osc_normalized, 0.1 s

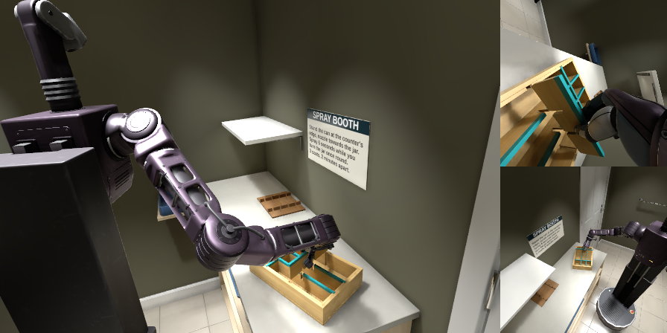R 148 -540 972, 34 -30 -89, 73 69 4, 1, tips 13 33 104, 20 46 105, 6 47 105, -9 36 47, -18 35 43. Base. Camera -538 -455 1510, 94 9 -34, 6 -99 -9

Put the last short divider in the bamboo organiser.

[0.002, 0.003, -0.009, 0.000, 0.000, 0.000, 1.00, 0.000, 0.000, 0.000, 0.000, 0.000, 0.000, 0.000, 0.000, 0.000, 0.000, 0.000, 0.000, 0.000, 0.000, 0.000, 0.000, 0.000, 0.000]
